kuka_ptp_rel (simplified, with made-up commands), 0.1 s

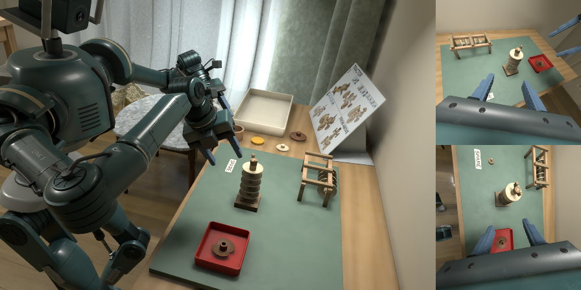R joints 95 41 -77 114 -100 80 159, 482 -90 1078, 43 27 -86, 89 2 45, 60. L joints 46 52 -30 134 -115 74 22, 447 132 1074, 60 -54 -59, -66 -75 1, 60. Torso joints 382. Base. Camera 520 -787 1527, -7 85 -51, 99 13 7

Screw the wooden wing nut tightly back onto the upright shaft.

R: PTP_REL {A1 -0.79, A2 3.16, A3 0.80, A4 3.15, A5 -0.83, A6 -2.10, A7 -1.10}
